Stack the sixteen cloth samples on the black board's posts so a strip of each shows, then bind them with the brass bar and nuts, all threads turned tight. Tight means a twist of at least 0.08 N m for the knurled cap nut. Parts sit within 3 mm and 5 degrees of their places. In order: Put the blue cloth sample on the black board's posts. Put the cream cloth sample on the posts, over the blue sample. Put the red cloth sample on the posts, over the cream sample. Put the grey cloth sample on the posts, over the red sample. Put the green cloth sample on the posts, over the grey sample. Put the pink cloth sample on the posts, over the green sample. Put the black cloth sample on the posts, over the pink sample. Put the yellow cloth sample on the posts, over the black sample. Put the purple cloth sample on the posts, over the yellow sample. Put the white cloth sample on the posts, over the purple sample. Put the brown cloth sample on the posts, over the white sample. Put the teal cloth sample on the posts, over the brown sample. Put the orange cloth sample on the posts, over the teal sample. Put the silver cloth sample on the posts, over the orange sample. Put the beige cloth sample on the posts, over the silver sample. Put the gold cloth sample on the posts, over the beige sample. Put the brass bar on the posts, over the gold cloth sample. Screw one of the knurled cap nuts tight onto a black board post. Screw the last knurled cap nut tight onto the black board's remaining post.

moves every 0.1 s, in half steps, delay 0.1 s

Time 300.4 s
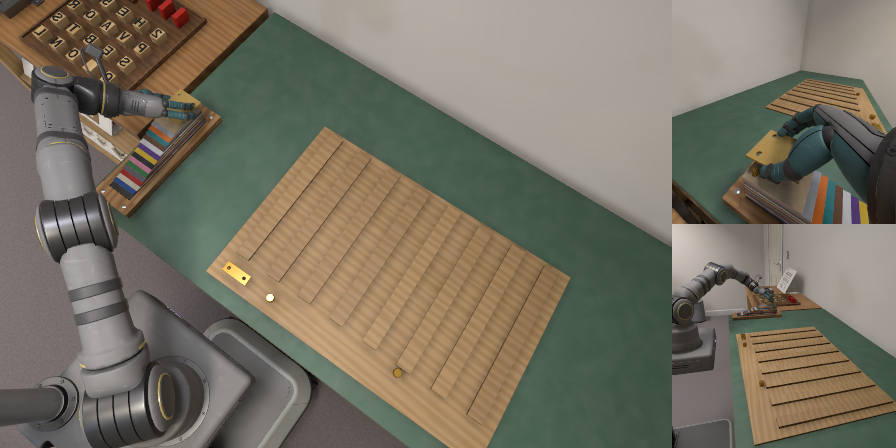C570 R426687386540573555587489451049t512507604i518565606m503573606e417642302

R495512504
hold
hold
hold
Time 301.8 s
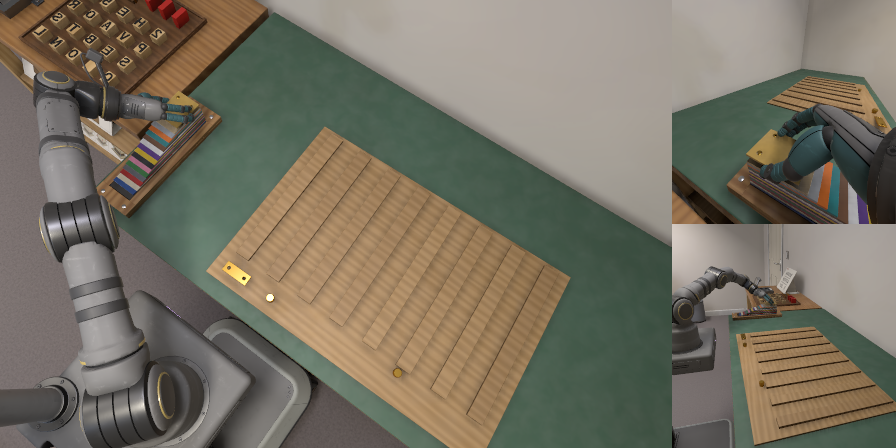C570 R425692387541573556587489451049t512507604i518565606m503573606e415647303

R502500497
hold
R504500498
R503502499
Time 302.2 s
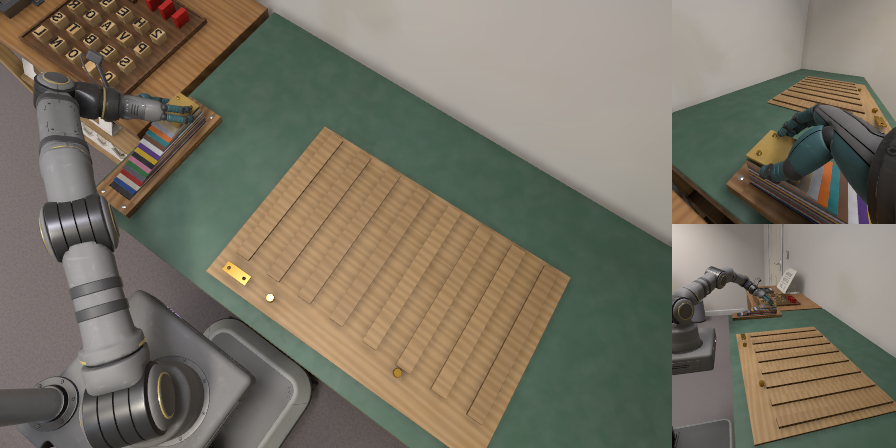C570 R425692387540573556587489451049t513507604i518565606m503573606e415646303

R502504501
R502504501
R503504499
R503502499
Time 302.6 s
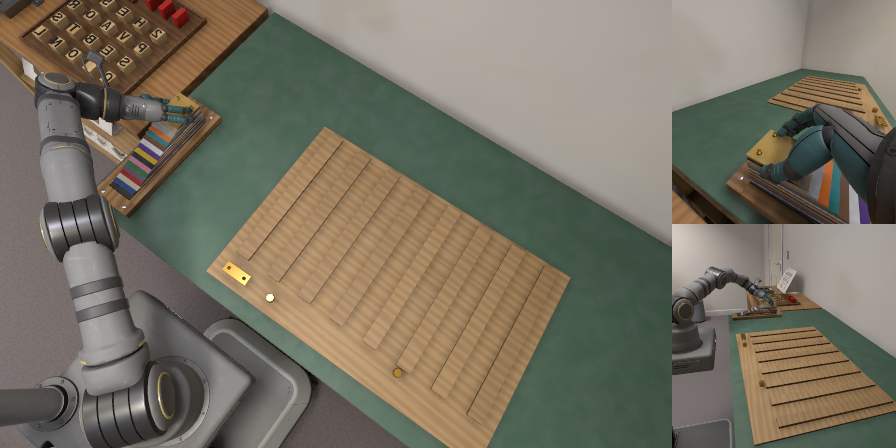C570 R425693387540573556587489451049t512507604i518565606m503573606e415647303

hold
hold
Rt500506500m500495499
Rt500502500m500498500
Rt500499500i500501500m500501500
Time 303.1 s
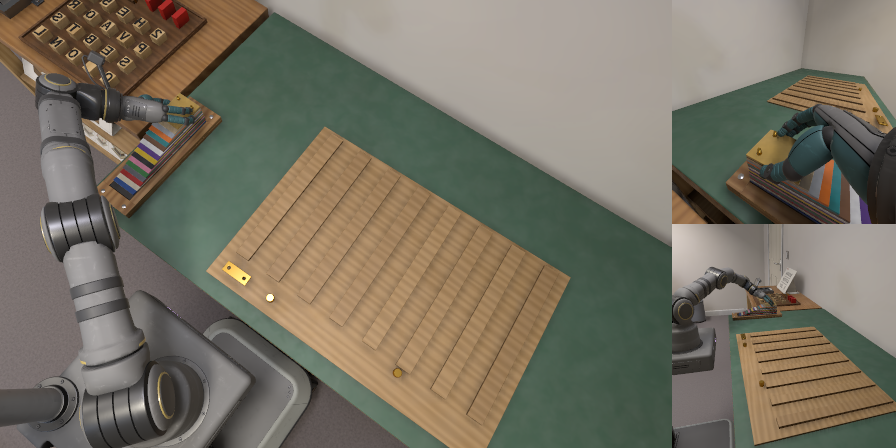C570 R425693387540573556587489451050t512507604i518565606m503573606e415647303

Rt500499500i500502500m500501500
Rt500498500i500503500m500502500
Rt500497500i500503500m500502500
Rt500494500i500507500m500505500
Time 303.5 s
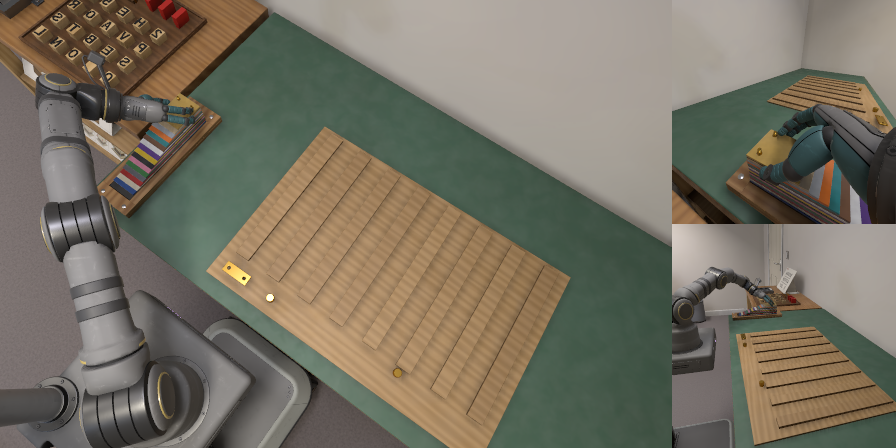C570 R425693387540573556587489451054t512505604i518567606m503575606e415647303

Ri500511500m500505500
Rt500497500m500502500
hold
R501496498
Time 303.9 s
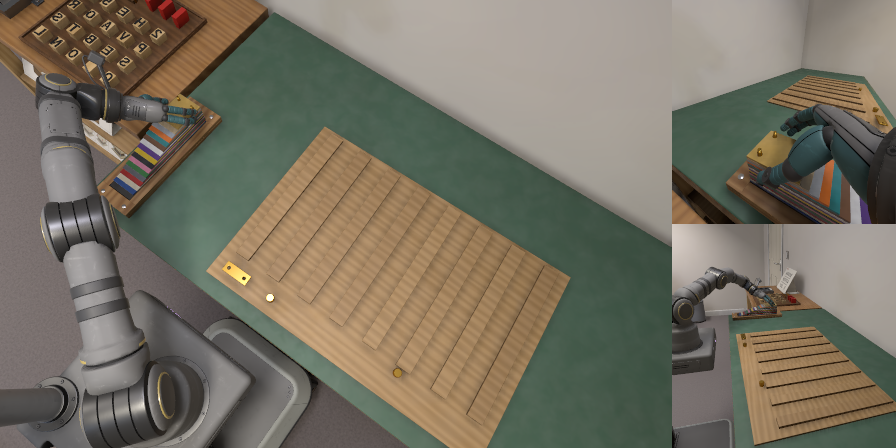C570 R425693387540573556587489451066t512500605i518577606m503580606e415647303

R501478498
R505458492
R518446467
R533450436503498499500
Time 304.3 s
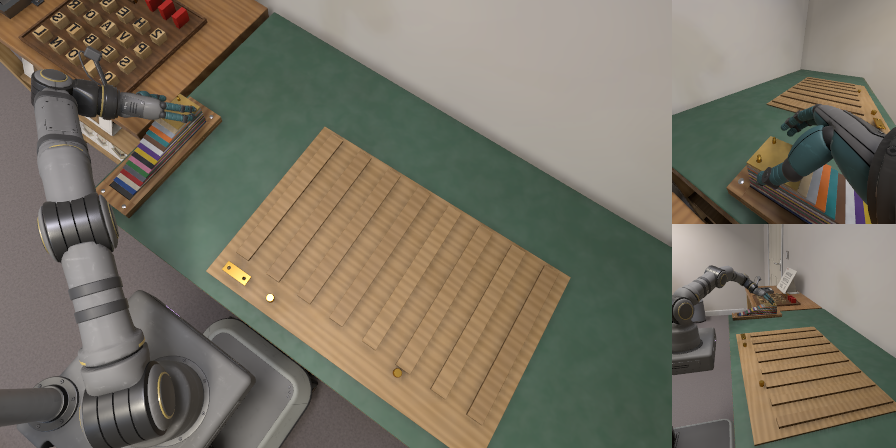C570 R425688386540573556587489451066t512500604i518578606m503579606e417642302

R546474406
R554502390503498499500
R558524383501500498500
R558534383501500498500
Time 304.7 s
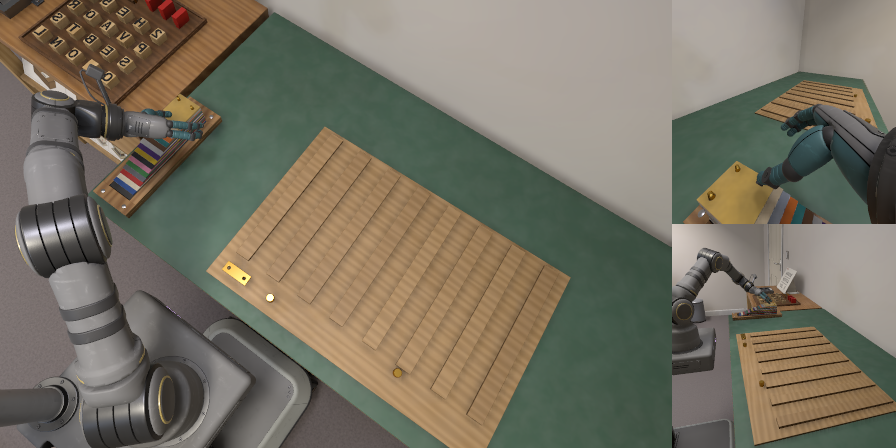C570 R432685371540571558587490453066t512500604i518578606m503579606e423626294

R558538383503500499500
R557540385503498499500
R557542385
R554544390500498500500
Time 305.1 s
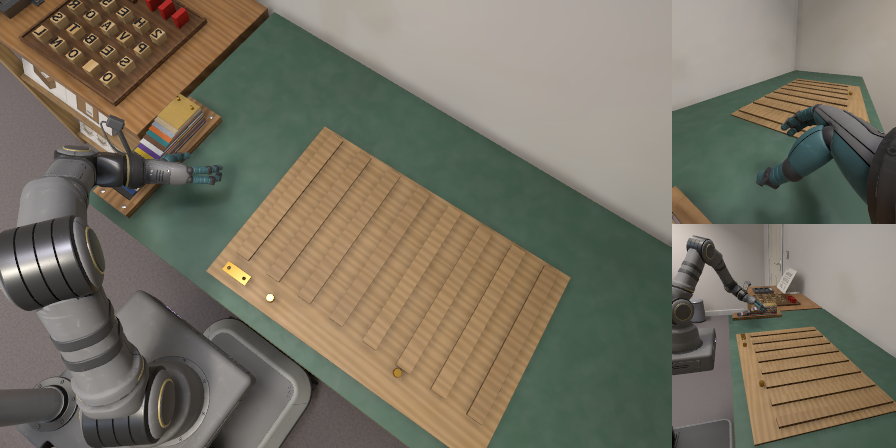C570 R443693349540569560588490454066t512500604i518578606m503579606e429613280

R548550407500500500500
R536550431500500500500
R523538460
hold
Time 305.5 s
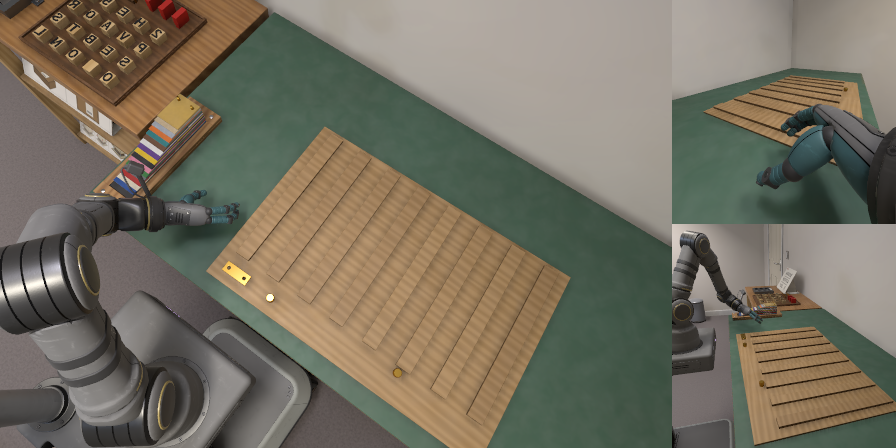C570 R450700336539569561588490454066t512500604i518578606m503579606e430610276

hold
hold
hold
B497497500
B490488500
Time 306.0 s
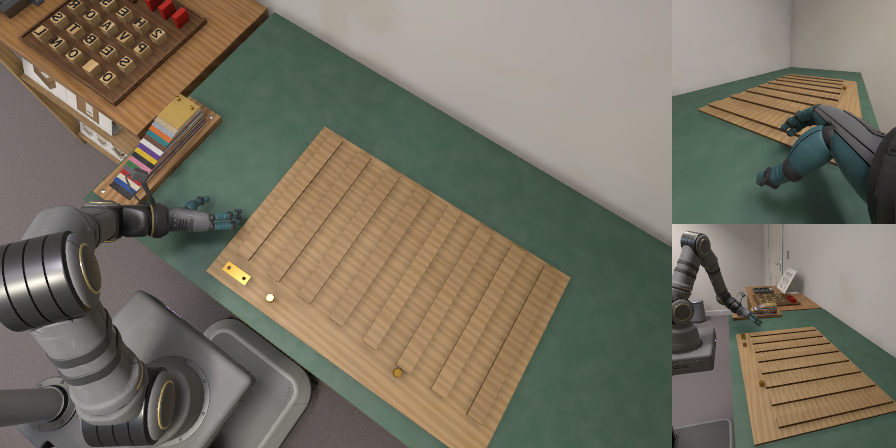C570 R450702334540569561588490454066t512500604i518578606m503579606e430611276

R502498497 B479476500
B470466500
B465460500
B464458500
